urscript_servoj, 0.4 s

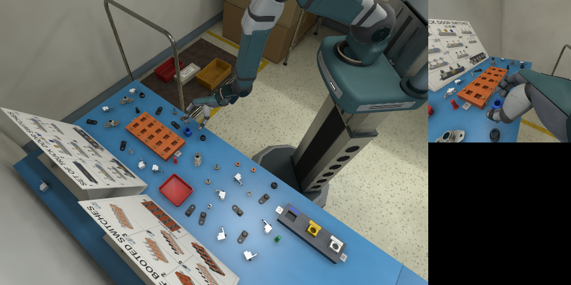R joints -2 60 116 -50 56, 614 59 81, 42 52 -74, 78 -63 0, 42, tips 15 18 124, 24 76 125, 6 75 125. Torso joints 857. Base. Camera 609 645 870, -7 -53 -85, -99 10 2
servoj([-0.0420, 1.0481, 2.0323, -0.8770, 0.9779])
rq_move(143)
set_thumb([0.015, 0.018, 0.124])
set_index([0.024, 0.076, 0.125])
set_middle([0.006, 0.075, 0.125])
set_torso([0.857])
set_base([0.000, 0.000, 0.0000])

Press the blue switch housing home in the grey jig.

servoj([-0.0176, 1.0869, 1.9900, -0.8807, 0.9948])
set_thumb([0.016, 0.019, 0.124])
set_base([0.000, 0.000, 0.0002])
